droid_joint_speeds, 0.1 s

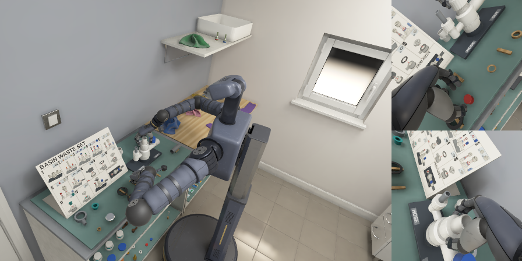R joints 70 37 -82 109 50 -63 43, 523 -47 159, -1 0 -100, 82 57 -1, 46, tips 14 16 124, 23 76 125, 6 77 125, -10 43 56, -22 41 51. L joints 60 67 -97 131 26 -47 56, 397 188 74, 1 0 -100, -87 50 0, 39, tips 15 -20 124, 24 -74 125, 6 -74 126, -10 -40 66, -21 -39 59. Torso joints 725. Base. Camera -96 983 1131, 23 -79 -57, -92 -37 14

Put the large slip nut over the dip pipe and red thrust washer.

[-0.14, -0.55, 0.09, -0.02, -0.73, -1.52, 1.85, 0.67, 0.000, 0.000, 0.000, 0.000, 0.000, 0.000, 0.000, 0.000, 0.000, 0.000, 0.000, 0.000, 0.000, 0.000, 0.000, 0.00, 0.00, 0.00, -0.01, 0.01, 0.01, 0.00, 0.59, 0.000, 0.000, 0.000, 0.000, 0.000, 0.000, 0.000, 0.000, 0.000, 0.000, 0.000, 0.000, 0.000, 0.000, 0.000, 0.000, 0.000, 0.000, 0.00]
